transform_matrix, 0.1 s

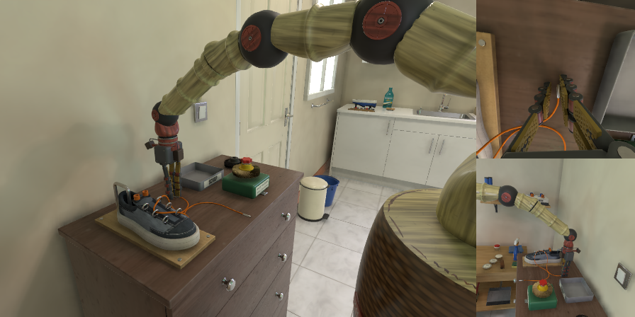R 737 -370 20, -1 0 -100, -19 -98 0, 16. Base. Camera 354 389 440, 18 -92 -33, -98 -20 1
matrix: 0.982 -0.187 -0.008 0.737 -0.187 -0.982 0.004 -0.370 -0.008 -0.003 -1.000 0.020; gripper: 0.016
base: 0.000 0.000 0.000

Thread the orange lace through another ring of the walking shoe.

matrix: 0.996 -0.083 -0.010 0.736 -0.083 -0.997 0.005 -0.370 -0.010 -0.004 -1.000 0.055; gripper: 0.019
